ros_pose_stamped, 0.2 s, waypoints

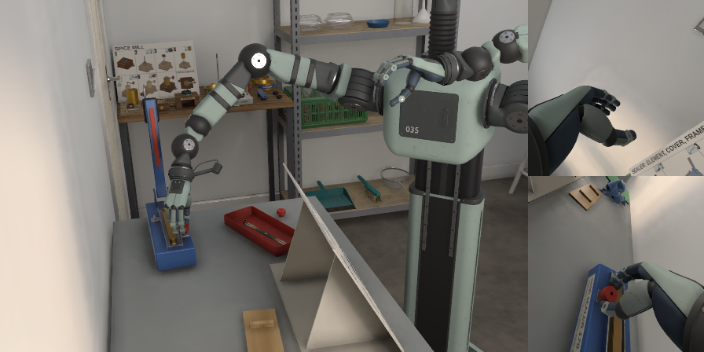R 541 -476 83, 0 1 -100, 94 34 0, 32, tips 13 17 104, 20 61 105, 5 62 105, -8 34 55. L 434 2 452, 59 -50 -64, -49 41 -77, 49, tips 12 -8 104, 17 -70 105, 4 -70 105, -11 -71 102. Base. Camera 1567 433 755, -78 -50 -37, -53 85 -4
right_pose: {position: {x: 0.5406, y: -0.4758, z: 0.0828}, orientation: {x: -0.576, y: -0.817, z: -0.002, w: 0.003}}
right_gripper: {position: 0.0317}
right_thumb: {thumb_x: 0.0125, thumb_y: 0.0170, thumb_z: 0.1042}
right_index: {index_x: 0.0201, index_y: 0.0610, index_z: 0.1052}
right_middle: {middle_x: 0.0053, middle_y: 0.0617, middle_z: 0.1053}
right_ring: {ring_x: -0.0083, ring_y: 0.0339, ring_z: 0.0552}
left_pose: {position: {x: 0.4335, y: 0.0022, z: 0.4523}, orientation: {x: -0.385, y: 0.819, z: -0.386, w: 0.178}}
left_gripper: {position: 0.0491}
left_thumb: {thumb_x: 0.0124, thumb_y: -0.0085, thumb_z: 0.1041}
left_index: {index_x: 0.0173, index_y: -0.0701, index_z: 0.1053}
left_middle: {middle_x: 0.0038, middle_y: -0.0703, middle_z: 0.1054}
left_ring: {ring_x: -0.0107, ring_y: -0.0711, ring_z: 0.1021}
base: {forward: 0.0000, left: 0.0000, turn_left: 0.000}

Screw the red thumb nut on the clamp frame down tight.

right_pose: {position: {x: 0.5414, y: -0.4751, z: 0.0824}, orientation: {x: -0.414, y: -0.910, z: -0.005, w: 0.001}}
right_gripper: {position: 0.0312}
right_thumb: {thumb_x: 0.0127, thumb_y: 0.0171, thumb_z: 0.1042}
right_middle: {middle_x: 0.0053, middle_y: 0.0619, middle_z: 0.1052}
right_ring: {ring_x: -0.0083, ring_y: 0.0339, ring_z: 0.0553}
left_pose: {position: {x: 0.4341, y: 0.0021, z: 0.4521}, orientation: {x: -0.384, y: 0.819, z: -0.386, w: 0.179}}
left_gripper: {position: 0.0495}
left_thumb: {thumb_x: 0.0125, thumb_y: -0.0083, thumb_z: 0.1041}
left_index: {index_x: 0.0173, index_y: -0.0703, index_z: 0.1053}
left_middle: {middle_x: 0.0038, middle_y: -0.0705, middle_z: 0.1054}
left_ring: {ring_x: -0.0107, ring_y: -0.0713, ring_z: 0.1021}
base: {forward: 0.0001, left: 0.0001, turn_left: 0.000}
